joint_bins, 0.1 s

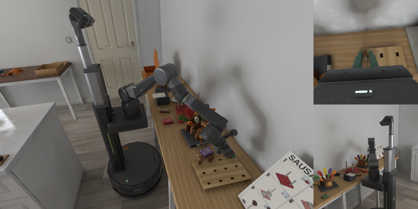R joints 53 65 45 41 51 -74, 568 -574 60, 65 -1 -76, -1 -100 0, 20. Torso joints 455. Base. Camera 107 -1051 744, 13 84 -53, 98 -19 -5

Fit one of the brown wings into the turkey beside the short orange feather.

128 128 128 128 128 128 0 128 128 128 128
